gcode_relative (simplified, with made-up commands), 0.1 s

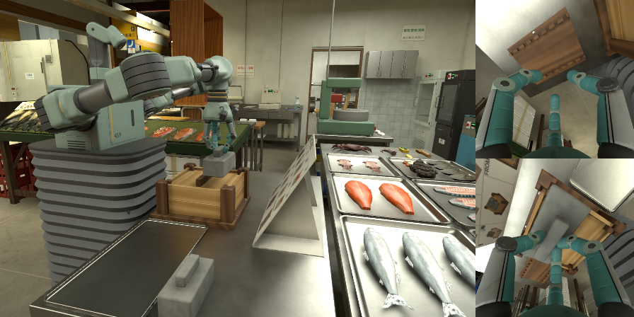R 467 -35 238, 0 0 -100, -100 2 0, 14, tips 0 -24 147, 7 7 143, -7 7 143. L 374 314 220, 0 0 -100, -1 -100 0, 45, tips 0 30 147, 26 -15 147, -26 -15 146. Base. Camera 743 -902 427, -23 94 -24, 97 24 1

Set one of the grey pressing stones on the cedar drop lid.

T1 G91 G1 X-1.2 Y9.0 Z-5.4 A0.0 B0.0 C0.0 S0.0
T2 G91 G1 X0.0 Y0.0 Z0.0 A0.0 B0.0 C0.0 S44.8
